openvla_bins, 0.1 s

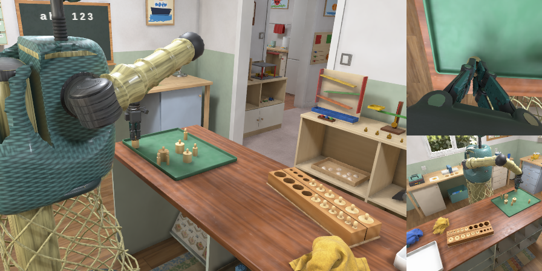R -364 2 1793, -3 94 35, 43 33 -84, 6. Base. Camera 727, 3 -93 -36

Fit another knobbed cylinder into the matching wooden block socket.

128 128 128 128 128 128 0 128 128 128
